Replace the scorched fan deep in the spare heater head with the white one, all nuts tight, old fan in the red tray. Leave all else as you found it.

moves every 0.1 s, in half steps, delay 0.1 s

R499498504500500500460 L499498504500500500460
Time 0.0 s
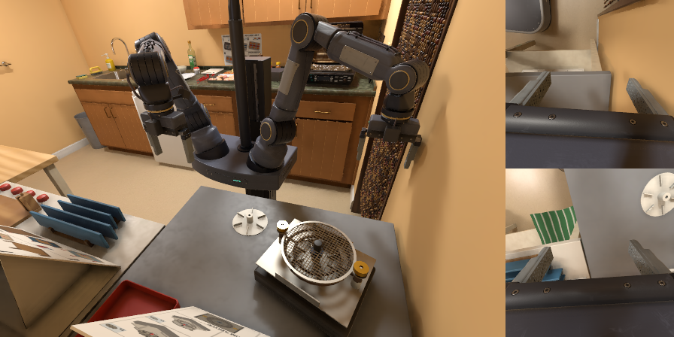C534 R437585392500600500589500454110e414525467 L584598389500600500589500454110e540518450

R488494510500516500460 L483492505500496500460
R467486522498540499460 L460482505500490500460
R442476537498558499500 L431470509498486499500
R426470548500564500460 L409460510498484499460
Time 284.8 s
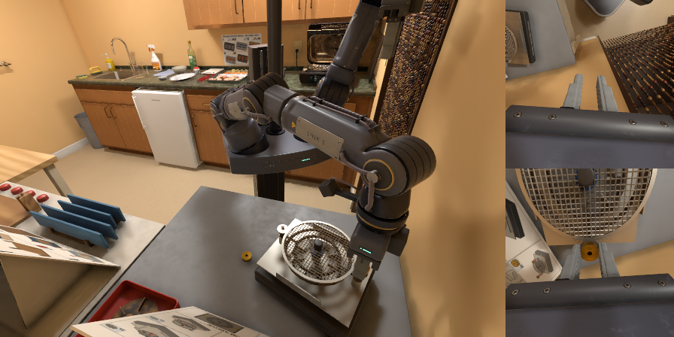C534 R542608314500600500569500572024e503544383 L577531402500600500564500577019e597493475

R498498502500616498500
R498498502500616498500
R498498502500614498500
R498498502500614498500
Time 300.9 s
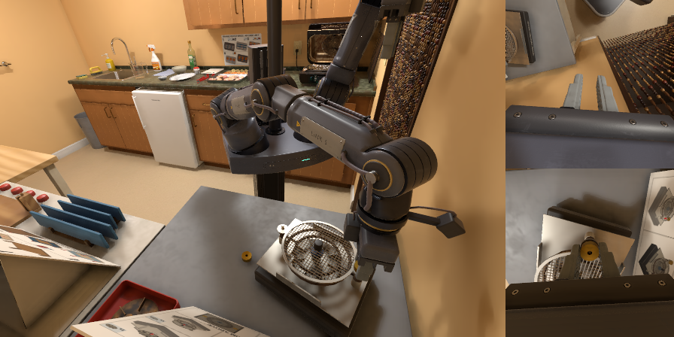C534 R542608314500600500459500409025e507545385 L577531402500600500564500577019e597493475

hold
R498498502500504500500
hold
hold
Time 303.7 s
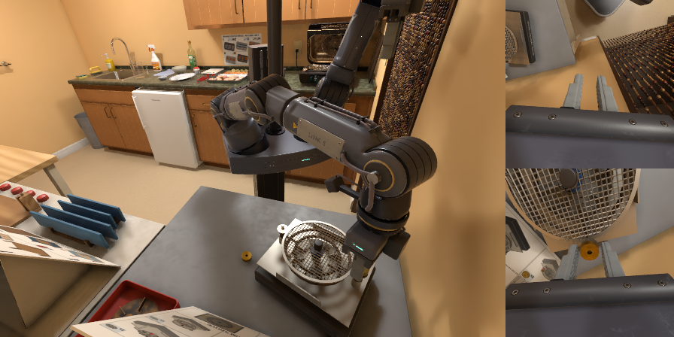C534 R542608314500600500569500572033e504545383 L577531402500600500564500577019e597493475

R498498502498384500500
R498498502498386500500
R496498502500386500500
R498500502500384500500
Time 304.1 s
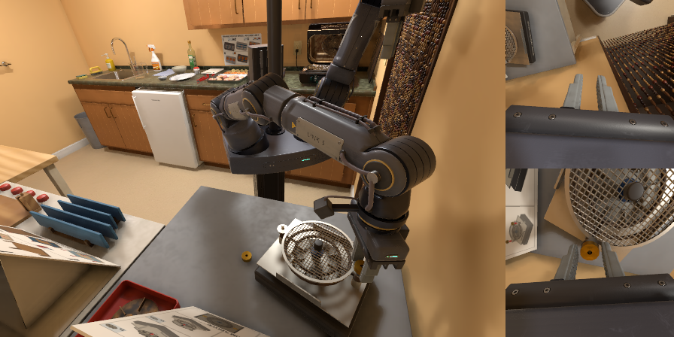C534 R542608315500600500493500600033e502545383 L577531402500600500564500577019e597493475

R498500502500384500500
R498498502498384500500
R498498504500384500500
R498498502500390500500
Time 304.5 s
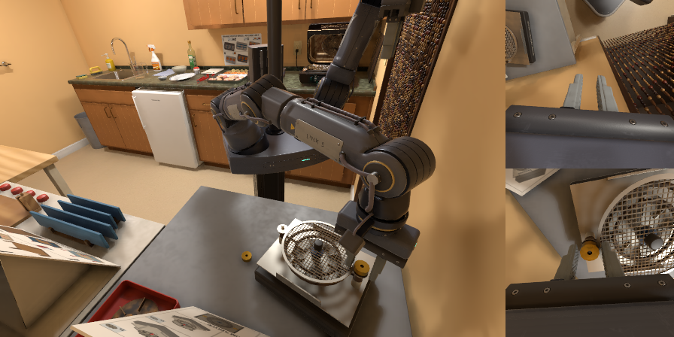C534 R542608314500600500421500562033e501546382 L577531402500600500564500577019e597493475

R498500502500400500500
R498498502498438500500
hold
hold
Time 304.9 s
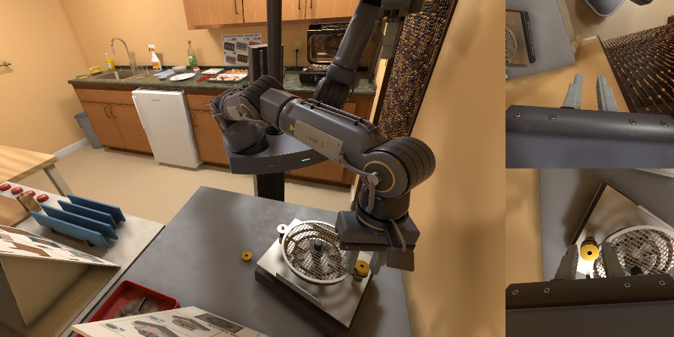C534 R542608315500600500400500509033e501546382 L577531402500600500564500577019e597493475

R498498502500500500467
hold
hold
hold
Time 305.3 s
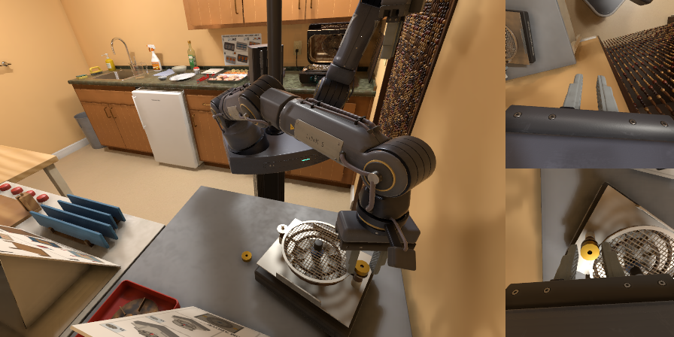C534 R542608314500600500400500509027e501546382 L577531402500600500564500577019e597493475

hold
hold
R498500502500506500500
R498500502500540500500
R498500502500580500500
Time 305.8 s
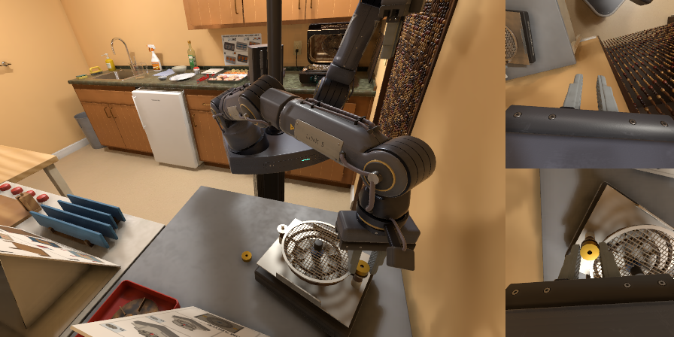C534 R542608314500600500401500514026e501546382 L577531402500600500564500577019e597493475

R498500502500604500500
R498500502500610500500
R498500502500614498500
R498500502500614498500
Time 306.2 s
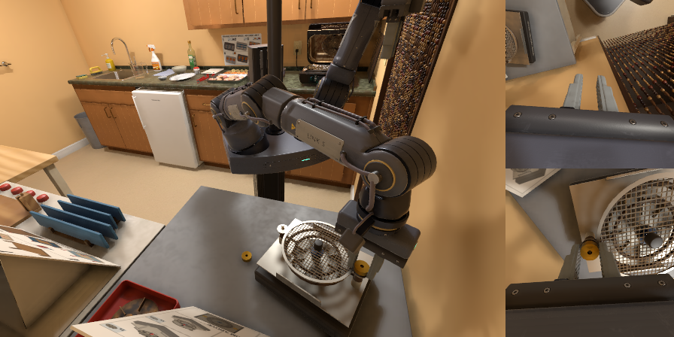C534 R542608314500600500436500577026e502546382 L577531402500600500564500577019e597493475

R498500502500616500500
R498500502500614500500
R498500502500616500500
R498500502500616500500
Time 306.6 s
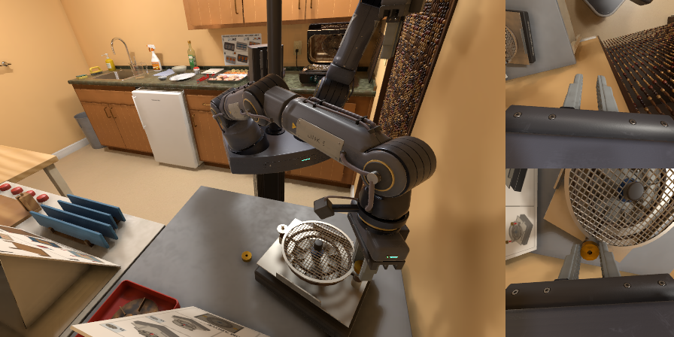C534 R542608314500600500514500599026e503545383 L577531402500600500564500577019e597493475

R498500502500616500500
R498500502500614498500
R498500504500616498500
R498500504500618500500
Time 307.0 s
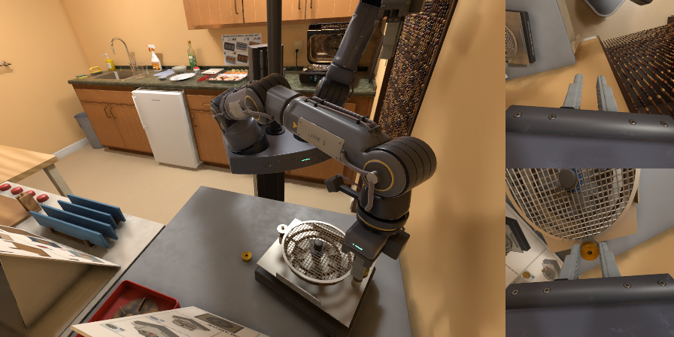C534 R542608314500600500583500556026e504545383 L577531402500600500564500577019e597493475

R498500504500614500500
R498500504500614498500
R498500504500614498500
R498500504500614498500
